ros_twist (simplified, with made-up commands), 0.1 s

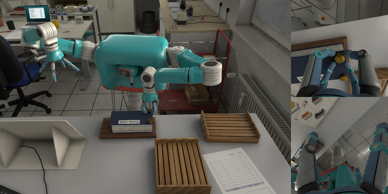R 357 -302 1062, -1 2 -100, -98 -19 1, 126, tips 0 -72 124, 96 0 109, 0 72 124, -96 0 109. L 319 154 848, 1 0 -100, -73 69 -1, 34, tips 0 24 123, 23 0 123, 0 -24 123, -24 0 123. Base. Camera 1230 325 1583, -80 -17 -57, -19 98 -2

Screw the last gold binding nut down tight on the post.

right_twist: {linear: {x: 0.000, y: 0.000, z: 0.000}, angular: {x: 0.00, y: 0.00, z: 0.00}}
right_gripper: {position: 0.126}
right_thumb: {thumb_x: 0.000, thumb_y: 0.000, thumb_z: 0.000}
right_index: {index_x: 0.000, index_y: 0.000, index_z: 0.000}
right_middle: {middle_x: 0.000, middle_y: 0.000, middle_z: 0.000}
right_ring: {ring_x: 0.000, ring_y: 0.000, ring_z: 0.000}
left_twist: {linear: {x: 0.000, y: 0.000, z: 0.000}, angular: {x: -0.01, y: -0.01, z: 2.12}}
left_gripper: {position: 0.038}
left_thumb: {thumb_x: 0.000, thumb_y: 0.000, thumb_z: 0.000}
left_index: {index_x: 0.000, index_y: 0.000, index_z: 0.000}
left_middle: {middle_x: 0.000, middle_y: 0.000, middle_z: 0.000}
left_ring: {ring_x: 0.000, ring_y: 0.000, ring_z: 0.000}
cmd_vel: {linear: {x: 0.000, y: 0.000}, angular: {z: 0.00}}
